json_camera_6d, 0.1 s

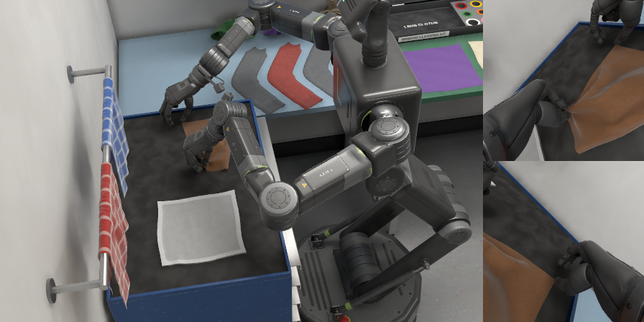R -203 -130 1964, -16 75 64, -91 14 -40, 25, tips 15 27 124, 23 67 125, 7 67 125, -10 40 66, -22 39 59. L -116 1 1820, 9 69 71, 99 0 -12, 0, tips 14 -37 125, 20 -50 126, 3 -49 125, -12 -47 122, -27 -49 109. Base. Camera 2286, -6 -69 -72
{"right": {"position": [-0.203, -0.130, 1.964], "rotation": [0.386, 0.647, -0.658, -0.908, 0.140, -0.395], "gripper": 0.025, "thumb": [0.015, 0.027, 0.124], "index": [0.023, 0.067, 0.125], "middle": [0.007, 0.067, 0.125], "ring": [-0.010, 0.040, 0.066], "little": [-0.022, 0.039, 0.059]}, "left": {"position": [-0.116, 0.001, 1.820], "rotation": [0.080, -0.720, 0.689, 0.993, -0.002, -0.118], "gripper": 0.000, "thumb": [0.014, -0.037, 0.125], "index": [0.020, -0.050, 0.126], "middle": [0.003, -0.049, 0.125], "ring": [-0.012, -0.047, 0.122], "little": [-0.027, -0.049, 0.109]}, "base": [0.000, 0.000, 0.000]}

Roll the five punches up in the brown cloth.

{"right": {"position": [-0.203, -0.130, 1.964], "rotation": [0.386, 0.647, -0.658, -0.908, 0.140, -0.395], "gripper": 0.025, "thumb": [0.015, 0.027, 0.124], "index": [0.024, 0.067, 0.125], "middle": [0.007, 0.067, 0.125], "ring": [-0.010, 0.040, 0.066], "little": [-0.021, 0.039, 0.058]}, "left": {"position": [-0.120, 0.005, 1.820], "rotation": [0.081, -0.720, 0.690, 0.993, -0.001, -0.118], "gripper": 0.000, "thumb": [0.018, -0.063, 0.115], "index": [0.019, -0.036, 0.120], "middle": [0.004, -0.043, 0.122], "ring": [-0.012, -0.048, 0.122], "little": [-0.027, -0.048, 0.109]}, "base": [0.000, 0.000, 0.000]}
